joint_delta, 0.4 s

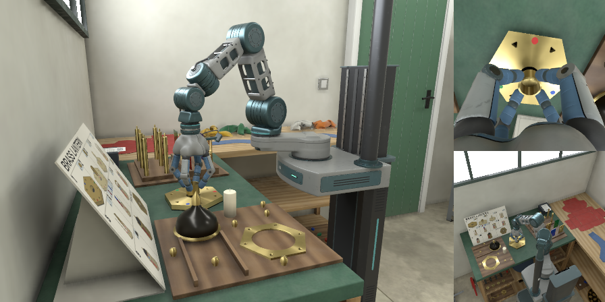R joints 21 -44 15 120 0 45 -36, 517 68 59, -1 0 -100, 52 85 -1, 36, tips 0 -26 157, 27 0 157, 0 29 157, -28 0 157. Torso joints 584. Base. Camera 693 1013 394, -28 -93 -24, -96 30 -1

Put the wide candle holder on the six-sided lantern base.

R502496497508502490501485t500516493i477499489m500475488r523499488 B500500500
